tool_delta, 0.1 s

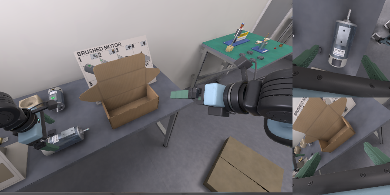R 134 284 257, -47 66 59, 88 43 21, 110. L -365 448 216, 1 99 17, 49 14 -86, 110. Base. Head 0 48. Camera 1344, 0 74 67, 100 0 0

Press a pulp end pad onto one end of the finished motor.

R500500500 L499501519500500500486
